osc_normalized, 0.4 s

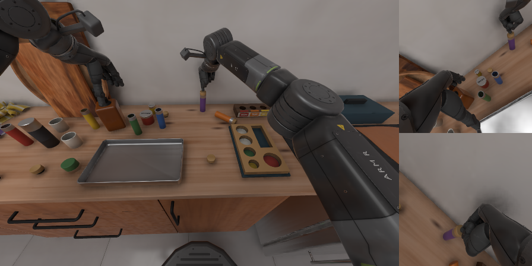R 727 -17 123, 1 1 -100, 98 21 1, 0, tips 22 43 81, 18 46 124, 6 43 74, -10 40 67, -22 38 60. L 526 273 214, 0 0 -100, -100 0 0, 96, tips 15 12 123, 21 -106 124, 4 -106 125, -13 -107 122, -28 -104 102. Base. Head 0 37. Camera 144 2 412, 71 0 -70, 0 -100 0

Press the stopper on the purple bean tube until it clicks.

[-0.003, -0.006, -0.020, 0.000, 0.000, 0.000, 1.00, 0.000, 0.000, 0.000, -0.002, 0.007, 0.002, 0.000, 0.000, 0.000, 0.000, 0.000, 0.000, 0.000, 0.000, 0.000, 0.000, 0.000, 0.000, 0.000, 0.000, 0.000, -1.00, 0.000, 0.000, 0.000, 0.000, 0.000, 0.000, 0.000, 0.000, 0.000, 0.000, 0.000, 0.000, 0.000, 0.000, 0.000, 0.000, 0.000, 0.000, 0.000, 0.000]
